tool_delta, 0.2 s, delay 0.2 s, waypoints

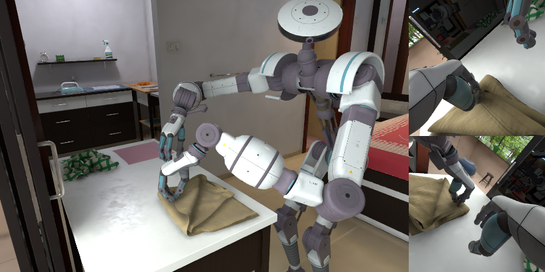R -139 422 1081, -4 100 -7, -52 -8 -85, 48, tips 21 23 153, 30 92 154, 6 92 155. L -121 496 892, -6 100 0, 97 5 22, 0, tips 23 -53 151, 30 -73 154, 6 -68 153. Base. Camera 1394, -1 30 95, 100 3 0

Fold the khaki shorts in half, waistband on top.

R500500500500500500501t500500500i500500500m500500500 L501504487500500500500t500490497i499512496m500502499 B500500500
